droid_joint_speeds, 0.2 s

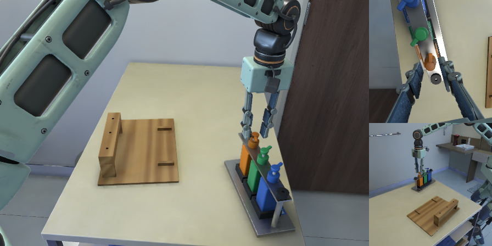R joints -13 50 -17 67 14 65 -61, 654 37 167, 0 0 -100, -83 56 0, 34. Torso joints 382. Base. Camera 84 -286 623, 58 58 -57, 72 -70 2

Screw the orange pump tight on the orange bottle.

[0.08, 0.05, 0.15, 0.06, -0.10, -0.15, -0.59, 0.76, 0.000, 0.000, 0.000, 0.00]
